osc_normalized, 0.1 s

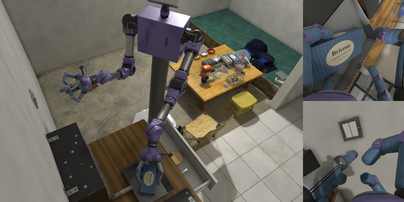R 781 -345 449, 86 -49 10, -17 -48 -86, 14, tips 0 0 179, 34 0 132, 0 34 132, -34 0 132. L 962 313 204, 71 23 -67, 23 82 53, 121, tips 0 71 179, 69 -1 179, 1 -70 179, -70 0 179. Camera 1441 464 1443, -62 -22 -75, -39 92 5

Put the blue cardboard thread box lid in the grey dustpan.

[0.000, 0.000, 0.000, 0.000, 0.000, 0.000, 0.85, 0.000, 0.000, 0.000, 0.000, 0.000, 0.000, 0.000, 0.000, 0.000, 0.000, 0.000, 0.000, 0.006, 0.003, 0.004, 0.000, 0.000, 0.000, -0.37, 0.000, 0.000, 0.000, 0.015, 0.003, 0.003, -0.002, -0.012, 0.002, 0.000, 0.000, 0.000]
